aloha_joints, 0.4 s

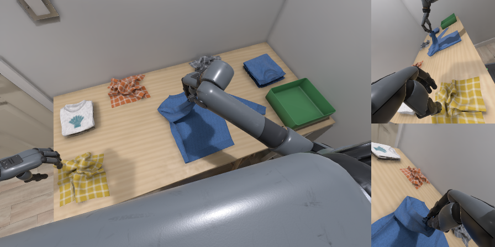R joints 6 36 -32 121 18 -69 26, 509 -146 179, 0 0 -100, 94 34 0, 0, tips 15 39 124, 24 53 126, 6 53 126, -13 48 121. L joints -35 58 15 122 88 -61 -54, 348 390 161, -1 -1 -100, -58 82 0, 32, tips 17 -23 124, 26 -71 125, 6 -71 125, -15 -71 121. Torso joints 785. Base. Camera 111 -17 740, 44 -12 -89, -26 -96 0
[-0.615, 1.009, 0.264, 2.136, 1.536, -1.072, -0.938, 0.33, 0.017, -0.023, 0.124, 0.026, -0.071, 0.125, 0.006, -0.071, 0.125, -0.015, -0.071, 0.121, 0.097, 0.621, -0.557, 2.104, 0.308, -1.202, 0.456, 0.00, 0.015, 0.039, 0.124, 0.024, 0.053, 0.126, 0.006, 0.053, 0.126, -0.013, 0.048, 0.121, 0.785, 0.000, 0.000, 0.000]

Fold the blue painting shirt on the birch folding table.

[-0.615, 1.009, 0.264, 2.136, 1.536, -1.072, -0.938, 0.34, 0.016, -0.022, 0.124, 0.025, -0.071, 0.125, 0.006, -0.070, 0.124, -0.015, -0.072, 0.121, 0.030, 0.656, -0.496, 2.027, 0.328, -1.086, 0.431, 0.00, 0.021, 0.071, 0.110, 0.023, 0.034, 0.117, 0.006, 0.042, 0.120, -0.012, 0.048, 0.121, 0.785, 0.000, 0.000, 0.000]
